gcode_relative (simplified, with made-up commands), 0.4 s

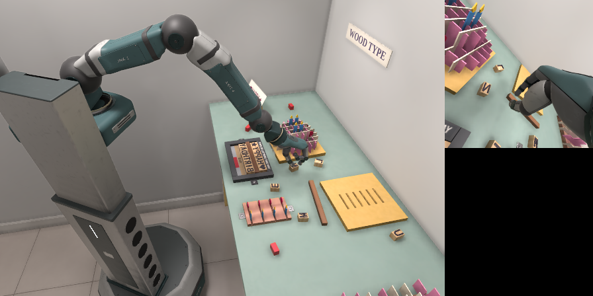R 261 -649 91, -7 -16 -99, 42 -90 11, 4, tips 16 33 123, 16 61 124, 6 43 73. Base. Camera -508 -705 824, 69 31 -66, 37 -93 -5

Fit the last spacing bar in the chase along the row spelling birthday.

G91 G1 X-59.6 Y-68.0 Z-11.0 A1.8 B3.6 C-2.6 S13.5
M100 (thumb) -0.5 -4.7 1.0
M100 (index) -0.5 4.9 1.3
M100 (middle) 0.1 -0.1 1.2
